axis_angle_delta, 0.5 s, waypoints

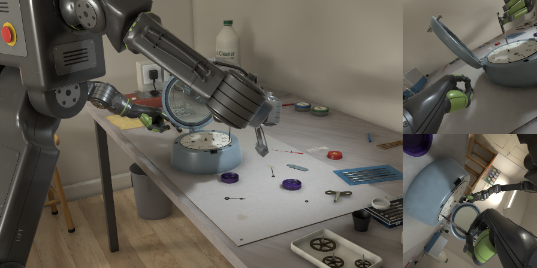R 468 -208 151, 84 52 -16, -53 84 -7, 0, tips 17 36 107, 19 52 107, 7 45 63, -10 43 56, -22 42 51. L 449 43 26, 15 -34 -93, -83 47 -31, 0, tips 33 -78 94, 29 -110 122, 5 -40 64, -10 -38 59, -22 -37 54. Base. Camera -638 -989 554, 74 59 -33, 61 -79 -4

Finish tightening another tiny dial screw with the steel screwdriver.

right position: 0.1 -0.4 -0.2; rotation: -0.03 0.01 -1.00 13.5; gripper: 0.0; thumb: 0.1 1.3 -0.6; index: 0.4 -1.5 -1.4; middle: 0.0 0.0 0.0; ring: 0.0 0.0 -0.1; little: 0.1 -0.1 0.1
left position: 0.0 0.0 0.0; thumb: 0.0 0.0 0.0; index: 0.0 0.1 0.0; middle: 0.0 0.1 0.1; ring: 0.0 0.0 0.0; little: 0.1 0.0 0.1
base: 0.0 0.0 0.0
